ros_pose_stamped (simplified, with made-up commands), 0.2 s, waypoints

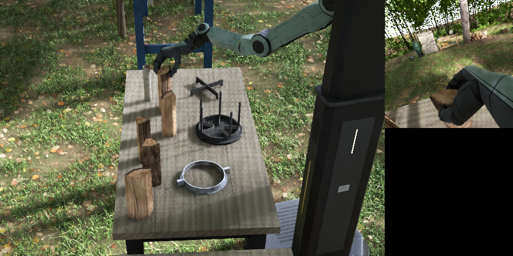R 543 543 196, -61 46 -64, 61 79 -1, 46, tips 20 21 149, 27 86 150, 5 87 150, -17 88 145. Base. Camera -1509 976 1412, 78 -21 -59, -26 -96 0
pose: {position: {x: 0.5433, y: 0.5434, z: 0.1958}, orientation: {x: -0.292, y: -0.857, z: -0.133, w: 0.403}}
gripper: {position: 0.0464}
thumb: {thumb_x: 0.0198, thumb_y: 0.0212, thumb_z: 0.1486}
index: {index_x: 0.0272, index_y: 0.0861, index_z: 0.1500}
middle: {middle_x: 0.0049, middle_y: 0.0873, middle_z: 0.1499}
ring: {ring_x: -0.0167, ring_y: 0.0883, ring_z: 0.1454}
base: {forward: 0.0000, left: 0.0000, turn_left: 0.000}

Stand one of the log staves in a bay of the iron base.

pose: {position: {x: 0.5376, y: 0.5405, z: 0.2206}, orientation: {x: -0.285, y: -0.860, z: -0.131, w: 0.403}}
gripper: {position: 0.0325}
thumb: {thumb_x: 0.0217, thumb_y: 0.0520, thumb_z: 0.1415}
index: {index_x: 0.0272, index_y: 0.0692, index_z: 0.1460}
middle: {middle_x: 0.0050, middle_y: 0.0774, middle_z: 0.1476}
ring: {ring_x: -0.0165, ring_y: 0.0847, ring_z: 0.1446}
base: {forward: -0.0001, left: 0.0000, turn_left: -0.001}
